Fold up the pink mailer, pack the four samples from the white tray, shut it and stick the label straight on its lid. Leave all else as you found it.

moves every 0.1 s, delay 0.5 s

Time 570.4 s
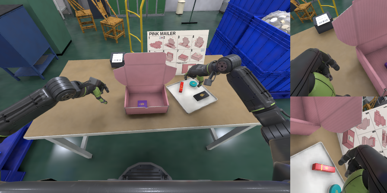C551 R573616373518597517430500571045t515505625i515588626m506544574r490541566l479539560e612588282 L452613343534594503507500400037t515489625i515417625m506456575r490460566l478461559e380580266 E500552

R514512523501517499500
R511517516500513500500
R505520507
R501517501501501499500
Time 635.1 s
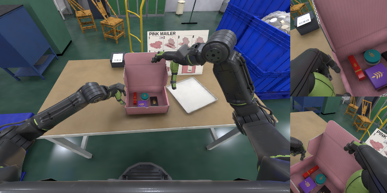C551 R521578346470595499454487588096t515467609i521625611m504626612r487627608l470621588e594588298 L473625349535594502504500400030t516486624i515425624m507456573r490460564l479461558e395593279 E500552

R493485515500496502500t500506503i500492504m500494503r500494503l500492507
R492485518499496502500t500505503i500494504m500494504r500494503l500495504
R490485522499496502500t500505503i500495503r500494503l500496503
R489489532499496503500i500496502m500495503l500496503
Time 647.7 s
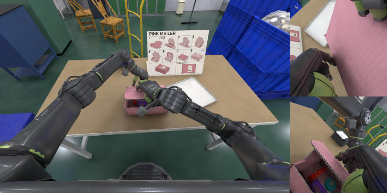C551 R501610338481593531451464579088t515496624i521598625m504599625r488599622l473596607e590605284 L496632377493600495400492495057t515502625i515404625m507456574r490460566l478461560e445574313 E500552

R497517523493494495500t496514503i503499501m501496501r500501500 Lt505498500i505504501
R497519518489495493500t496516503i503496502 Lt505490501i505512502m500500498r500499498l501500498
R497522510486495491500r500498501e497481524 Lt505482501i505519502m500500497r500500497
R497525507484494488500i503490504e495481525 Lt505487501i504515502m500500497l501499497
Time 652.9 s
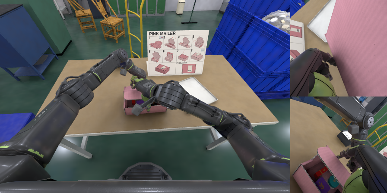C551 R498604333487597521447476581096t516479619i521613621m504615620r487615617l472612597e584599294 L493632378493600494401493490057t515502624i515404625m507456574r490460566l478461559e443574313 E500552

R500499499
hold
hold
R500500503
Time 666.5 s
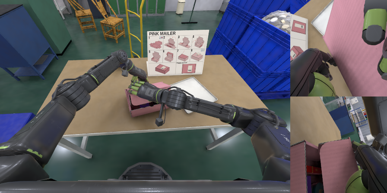C551 R501618346490582557408471526096t516467609i521625611m504627612r487627608l470622587e601589292 L494632377494600493402493482057t515502624i515404626m507456574r490460566l478461559e440576312 E500552

R499505505500502493500
R498506506501502492500
R498506503504500495500t496502501i500499501 Li501499499
R499505499507499498500
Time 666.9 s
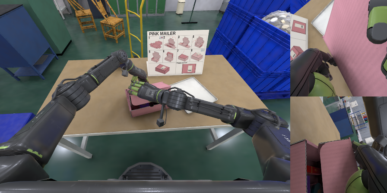C551 R501618346490581558407471524096t516467610i522625610m504627612r487627608l470622587e601589292 L494632377494600493402493482057t515502624i515404626m507456574r490460566l478461559e440576312 E500552

R500505497509498498500
R500505497509498497500
R499506498506500495500i500499500 Li501497500
R498505500503503493500
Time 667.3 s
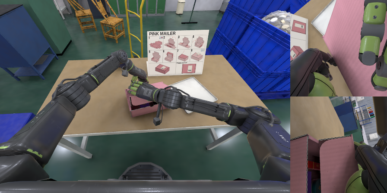C551 R501620349499581559406479527096t515467610i522627610m504627612r487627608l470622587e598589295 L494632377494600493402493482057t515502624i515404626m507456574r490460566l478461559e440576312 E500552

R499504501502504493500t497502502
R499503501501503494500
R500503501500502496500i502497502
hold
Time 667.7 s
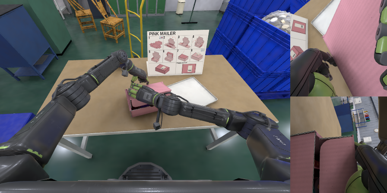C551 R501622348500574567405478523096t515467610i521627610m504627612r487627608l470622587e598593292 L494632377494600493402493482057t515502624i515405625m507456574r490460566l478461559e439576312 E500552

Ri503496503 Li501499500
Rt497503501
Ri503495504
R500502501500501497500
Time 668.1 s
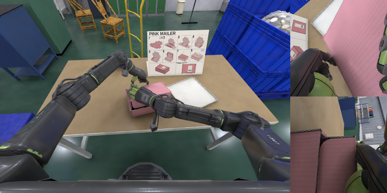C551 R501624349509572569405484528096t515466610i519628609m504627612r487627608l470622587e594595293 L494632377494600493402493482057t515502624i515404625m507456574r490460566l478461559e440576312 E500552

R500503502500502495500t496504502i504494504
R500505502498504494500
R501505502497505493500 Li501499500
R501505501497504494500t496504503i505493505
R502506501497503494500t496504503
Ri506491506
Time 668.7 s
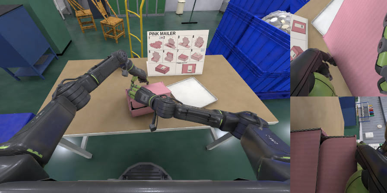C551 R501624349510571569405485529096t516466609i520628609m504627612r487627608l470622587e593595293 L494632378494600493402493482057t515502624i515404625m507456574r490460566l478461559e440576312 E500552

R502504501498501496500t496504502 Li502500501
Ri507489506
hold
Ri507488507 Li502501500
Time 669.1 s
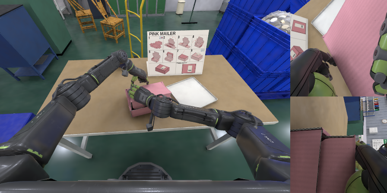C551 R502624349517572567407490535096t515467610i519629608m504627612r487627608l470622587e590595295 L494632378494600493402493482057t515502624i515404625m507456574r490460566l478461559e440576313 E500552

R503504499495501497500
R503504497491501497500t495505503
R504503497489502498500i506488507
R505504496487502500500t494504502i506488507e500490508 Li503500500
R505504496485502500500i506488507
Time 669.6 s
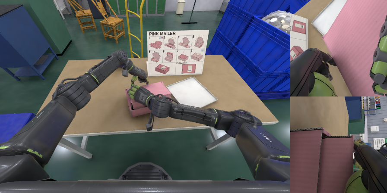C551 R502625349518572566407491536096t516467609i520629608m504627612r487627608l470622587e589596295 L494632378495600493402493482058t515502624i514403626m507456574r490460566l478461559e440576313 E500552

R505504497485502500500 L500499498
R505504497486502501500i504489506 Li502501500
R504504497486502502500t501500500 Li501501500
R504503497486502503500t504497499i501496502
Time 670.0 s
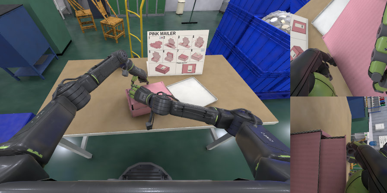C551 R503625348518580558408493539096t515468610i522627610m504627612r487627608l470622587e590593296 L494632378495600493402493482057t515502624i515404625m507456574r490460566l478461559e440576312 E500552

R503502497487502504500i501498501 Li499500500
R503503497488501504500t503498499i501500500
R503504496487501505500i500501500
R503505496487501505500i499501500 Li499500500
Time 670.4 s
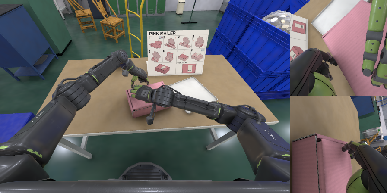C551 R504626346516589542409497542096t510470611i525620614m504627612r487627608l470622587e591591297 L494631377495600493402493482057t515502624i517404625m507456574r490460566l478461559e440576312 E500552

R502505496488501505500i499500500
R502505497490501504500i499500500
R502505497492501503500i499499500
R501504498495500501500i499499500
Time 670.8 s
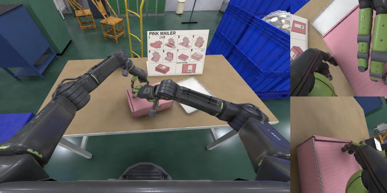C551 R505628345511596524411499545096t514468610i525621614m504627612r487627608l470622587e592590298 L494632377494600493402493482057t515502624i516404625m507456574r490460566l478461559e440576312 E500552

Ri499499500m500498501
R500503498m500497502
hold
Rm501496503
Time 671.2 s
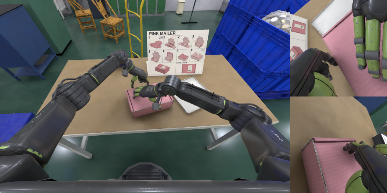C551 R506629344503600508412499547096t515467610i522625612m504628611r487627608l470622587e593590297 L494632377494600493402493482057t515502624i515404625m507456574r490460566l478461559e440576312 E500552

Ri499500500
R500501498 L499497499
R500494498m501495503 L498486502
R500485498t500502502i500498502m501494504r501498501l501498502 L496474506501499500500t500498500i500502500
R502477500499497498500t500505503m500498500 L491466508503496499500t500499500i500501500
R504475502499494498500t500512507i500494503m500498500r500496503l501497503 L485467509506492497500i500501500
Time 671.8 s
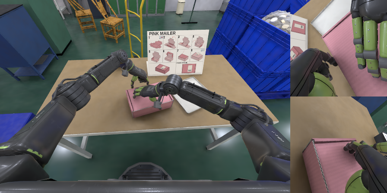C551 R506630344500600505412498547096t515467610i521625611m504629610r487627608l470622587e594590296 L494631377494600493402493482057t515502624i515404625m507456574r490460566l478461559e440576312 E500552

R506481504499493498500t500501501i500498502m500498502 L479479508508489495500t500492501i500509501m500500499r500500499
R506489505500492498500t500501501i500498502m500499501r500495504l501496504 L477491505510487493500t500496500i500504500m499500500r500500501
R507494505500491498500t500510505i500493504m500496502 L476497504510486493500t500487501i501513501m500500499r500500499l501500499
R507495505499491498500t500501501i500495504m500496504r500496503l500497503 L477498504510486493500t500498500i500501500m500500501r500500501l501500500e466510483
